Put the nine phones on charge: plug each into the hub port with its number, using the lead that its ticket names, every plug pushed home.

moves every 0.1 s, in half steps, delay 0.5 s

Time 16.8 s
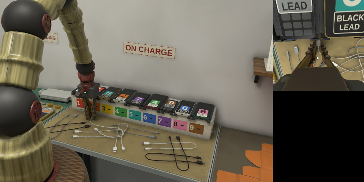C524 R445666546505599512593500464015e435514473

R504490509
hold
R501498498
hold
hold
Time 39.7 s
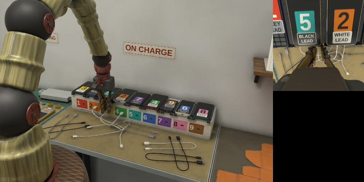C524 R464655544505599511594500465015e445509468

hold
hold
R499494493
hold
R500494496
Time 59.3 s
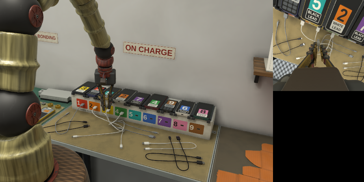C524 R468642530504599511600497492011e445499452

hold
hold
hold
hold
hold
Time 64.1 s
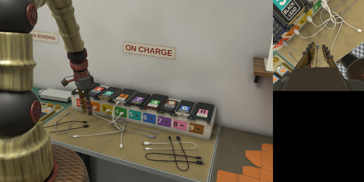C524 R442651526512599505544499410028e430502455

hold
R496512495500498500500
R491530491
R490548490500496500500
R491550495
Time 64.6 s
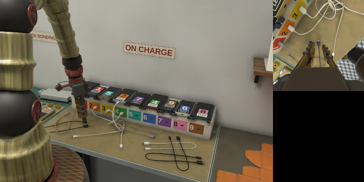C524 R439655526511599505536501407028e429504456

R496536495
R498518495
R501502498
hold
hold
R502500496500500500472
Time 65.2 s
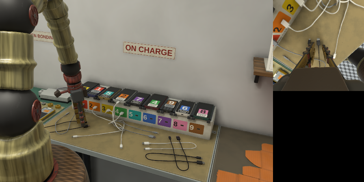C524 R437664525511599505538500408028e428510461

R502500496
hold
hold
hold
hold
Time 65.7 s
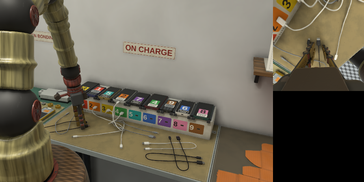C524 R436665525511599506538501408028e428510461

hold
hold
hold
hold
hold
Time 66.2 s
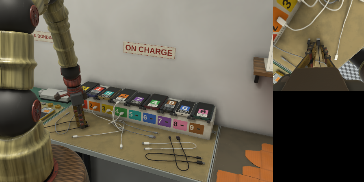C524 R436666525511599506538501408016e428511461

hold
R508480481500496500500
R517458464500492500500
R530432439500484500500
R539418419498476499500
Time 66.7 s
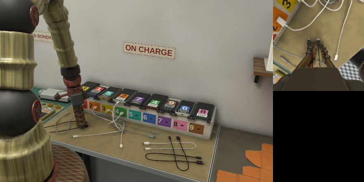C524 R436666525511599506538501408015e428511461

R547414407498470499500
R552416410498468499500
R569424426498468499500
R584432452498470499500
R600456499498470499500
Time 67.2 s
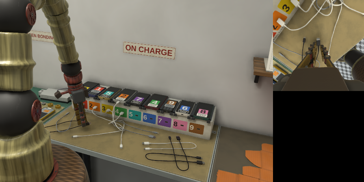C524 R441655514511599507548501412015e430500450

R609478542496468498500
R613494569496468498500
R613498574499468497500
R613502569501468498500
R610510565504468497500
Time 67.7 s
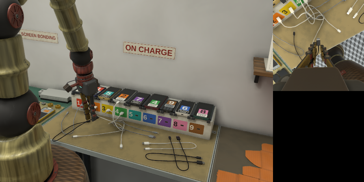C524 R459638500508599511569502428015e438487431

R596538562503470499500
R579566556501472498500
R549578540501478498500
R525568525504486497500
R507540508504494497500
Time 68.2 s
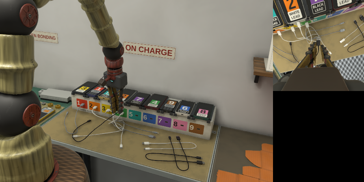C524 R487639517506599511587500450015e452494443

R500516500
hold
hold
hold
hold
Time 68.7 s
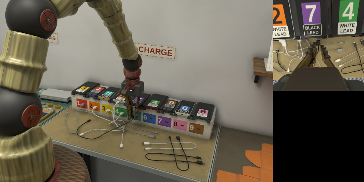C524 R499655526504599512593500464015e462508455

hold
R498496499
hold
R498496499
R498496499
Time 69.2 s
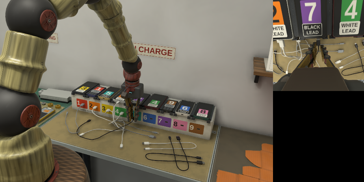C524 R499655526505599512593500464015e462508456

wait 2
R502496505
R502496513
R505496516501498498500
R505496516503498499500
R508494523505500498500
R511492531
R512492529
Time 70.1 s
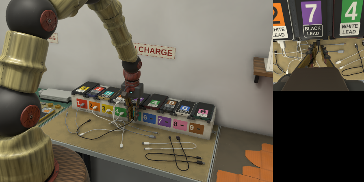C524 R499655528505599512593500464015e463509456

hold
hold
hold
R502494508504500497500
R500494500500500500510
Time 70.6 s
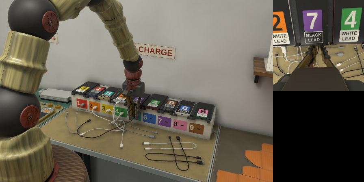C524 R500655531504599512594500465015e463511459

R498494499500500500508
hold
R498496499
hold
R497496496
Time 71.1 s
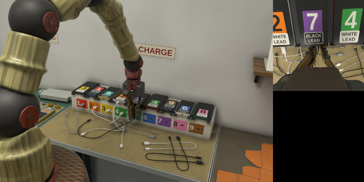C524 R500655531504599511594500465015e463511459

R498492495
R495480488
R497470480
R512474470500496500500
R536486462499492502500
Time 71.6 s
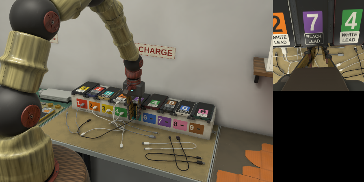C524 R500655531505599511594500465023e463510458

R566500449496482503500
R590504441495472502500
R604508437493466501500
R608508442494464499500
R608510446494464499500
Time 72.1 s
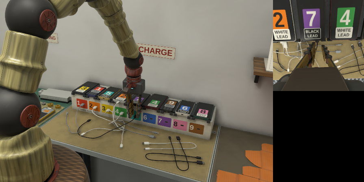C524 R502650525504599511595500467023e464506454

R604510449494466499500
R586508457495472497500
R564504469496480498500
R534500482
R512498490
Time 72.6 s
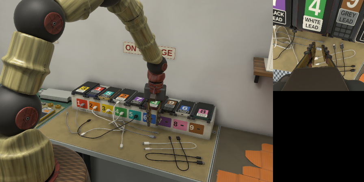C524 R527653512500600507600500494023e478511449

R499498497499500497500
hold
hold
hold
R497512496498502499500
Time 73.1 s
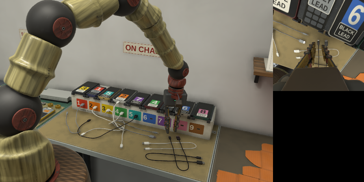C524 R542655505499600504600500509023e487515447

R497530496496504498500
R496548495494506499500
R496550498496506500500
R496536498
R499516497
R499502493
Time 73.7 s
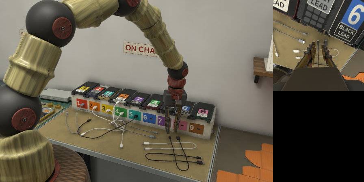C524 R542657504500600503600499508023e487517448

R498500487
hold
R498500492
hold
R497500496500500500490
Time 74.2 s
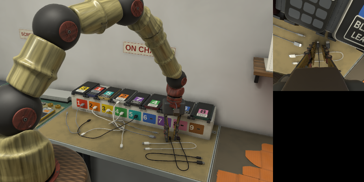C524 R542666504501600501600499505023e489522451

R497500496500500500477
hold
hold
hold
hold
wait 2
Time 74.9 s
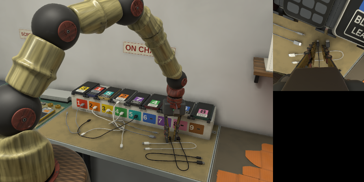C524 R542666503500600501600500505023e490522450

hold
hold
hold
hold
R481478492500502500500
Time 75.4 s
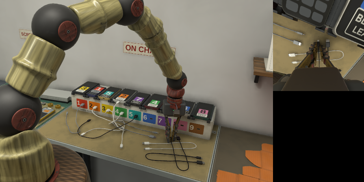C524 R542666503500600501600500505010e490522450

R461456484501506498500
R428428473501514498500
R402416466503522499500
R386414471502526501500
R385422491504526502500
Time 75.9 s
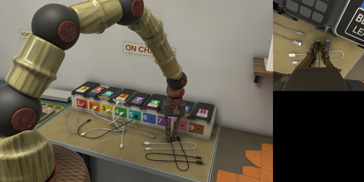C524 R542666503500600501600500505010e489521450

R395446539501526503500
R411466586501526503500
R422480617501526503500
R428480623504526500500
R440482600504520500500
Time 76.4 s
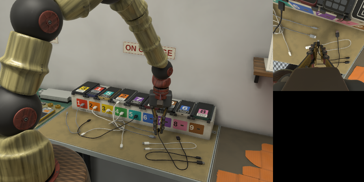C524 R521649497502600503599498490010e471501440

R456482574504512500500
R476490541
R491494520504502502500
hold
hold
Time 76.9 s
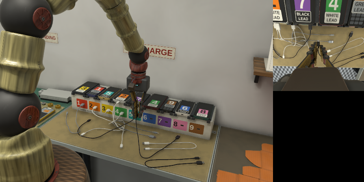C524 R501642519503600504595498468010e460501450

hold
R498496499
hold
hold
R502496505
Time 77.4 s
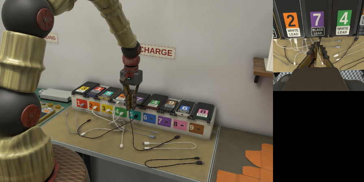C524 R496641527502600506594500465010e459502453

R506496514
R508496520
R506496519501500498500
R505494516504500497500
R506494519
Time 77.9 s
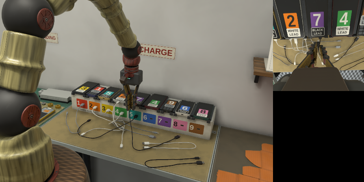C524 R496641527502600506594500465010e459502453

R507494517
hold
R505492512505500498500
hold
hold
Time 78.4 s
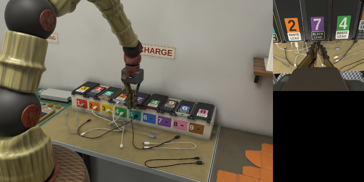C524 R497641531503600506594499465010e460504455

R502494505503500499500
R500496500500500500510
R498496499500500500508
hold
hold
hold
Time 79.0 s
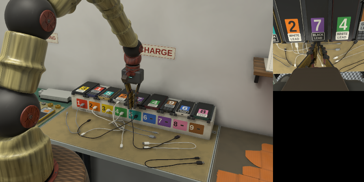C524 R498641531503600505594499465010e460505456

hold
R498494495
R497482489
R496468482500502500500
R506472472501510498500
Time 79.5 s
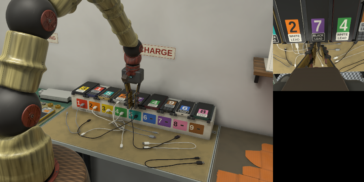C524 R497641532503600505594499465018e460504455

R518488462501522498500
R530500457503544499500
R538502459503566499510
R539506460503578499500
R539510464501578498500
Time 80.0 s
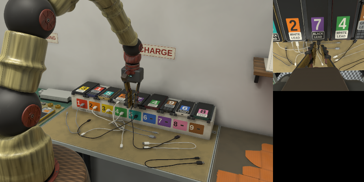C524 R497637530503600505593499464018e459501452

R538518466502578496500
R537526470502580496500
R531534471502580496500
R528536472500580496500
R525538475500578496500
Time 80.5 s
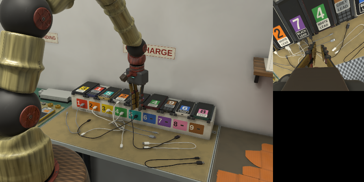C524 R505638520506600506566500425018e462500448

R524538476500576496500
R520536479500562496500
R516530483499542497500
R508518489501522498500
R502506492
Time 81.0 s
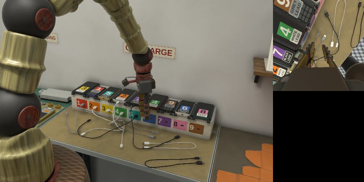C524 R514646513511599501504500400028e467505449

hold
R496496498
hold
hold
hold
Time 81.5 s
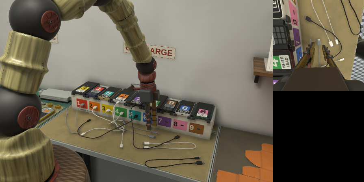C524 R519654509512599496465501406028e470509452

R494512499
R488530501
R486548501
R489552503
R493538501
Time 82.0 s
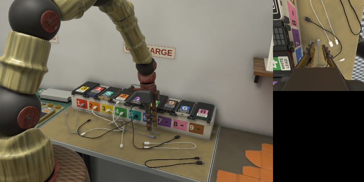C524 R519654509512599496465501406028e470509452

R496518500
R498500499
R497500496500500500472
hold
hold
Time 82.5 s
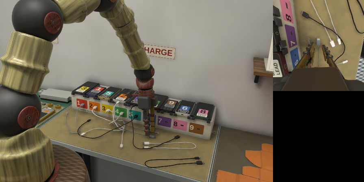C524 R517664510512599496465500406028e471516456

hold
hold
hold
hold
hold
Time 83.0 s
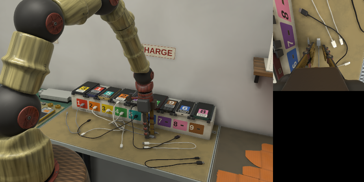C524 R517665510512599497465501406027e472516456

hold
hold
hold
hold
R507486490
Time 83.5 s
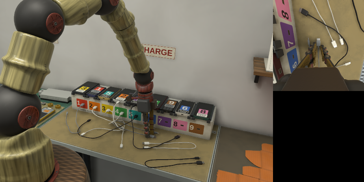C524 R517666510512599497465501406015e472516456

R520476484500502500500
R542466472500504500500
R556466462500504500500
R566470456500506500500
R569474455
R567478454498506499500
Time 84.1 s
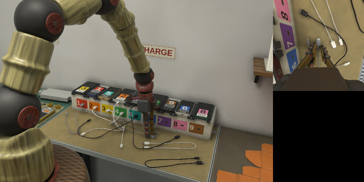C524 R518664508512599496465501406015e472515455

R567480454
R567482454499506497500
R568484453499506497500
R569484451499506497500
R569486451499504497500
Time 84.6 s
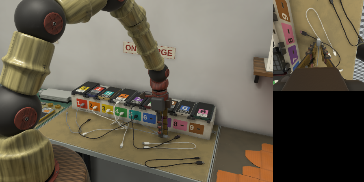C524 R535658498511599496461501408015e479512447

R568484453499504497500
R568486453498506499500
R569486455500506500500
R568488453500506500500
R568488453499504497500
